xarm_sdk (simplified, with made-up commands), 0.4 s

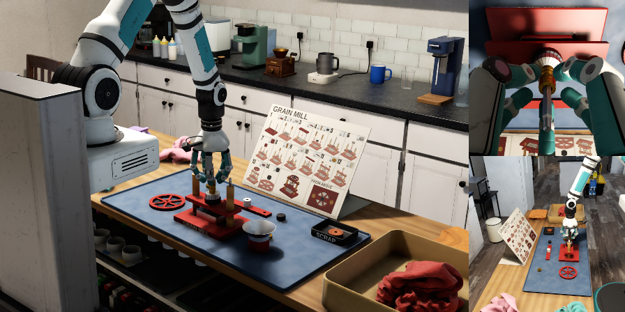R 514 45 156, 0 0 -100, 86 52 0, 32, tips 0 -24 147, 23 -8 147, 14 19 146, -14 19 146, -23 -8 146. Base. Camera -710 -1021 804, 73 59 -34, 63 -78 0
arm.set_servo_cartesian([513.7, 44.9, 156.4, -179.9, 0.0, 121.2])
arm.set_gripper_position(171)
arm.move_thumb(0.0, -23.9, 146.6)
arm.move_index(23.1, -7.8, 146.6)
arm.move_middle(14.1, 19.3, 146.3)
arm.move_ring(-14.3, 19.3, 146.4)
arm.move_little(-23.2, -7.5, 146.3)
base.move(0.0, 0.0, 0.0)

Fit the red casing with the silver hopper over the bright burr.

arm.set_servo_cartesian([514.2, 41.9, 224.1, -179.9, 0.0, 121.2])
arm.set_gripper_position(203)
arm.move_thumb(0.0, -27.9, 146.6)
arm.move_index(26.6, -8.3, 146.6)
arm.move_middle(16.1, 22.8, 146.3)
arm.move_ring(-16.3, 22.7, 146.4)
arm.move_little(-26.7, -9.0, 146.3)
